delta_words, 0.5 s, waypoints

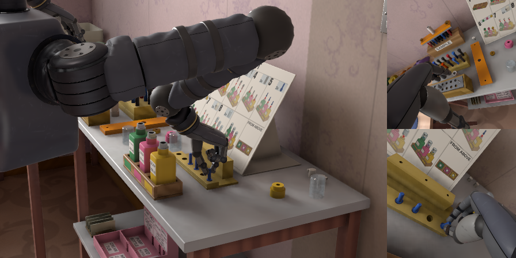R 45 547 1242, 5 100 2, 91 -6 41, 0, tips 15 38 124, 16 56 125, 6 44 71, -10 40 63, -21 39 57. L -361 333 1592, 0 100 0, -73 0 -68, 96, tips 15 12 123, 21 -106 124, 4 -106 125, -13 -107 122, -28 -104 102. Base. Camera 1413, 0 34 94, 100 -1 0

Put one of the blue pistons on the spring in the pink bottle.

R left 20 up 60 away 10t501513495i502488495m500500495r500500496l500500497 L right 0 B500500500
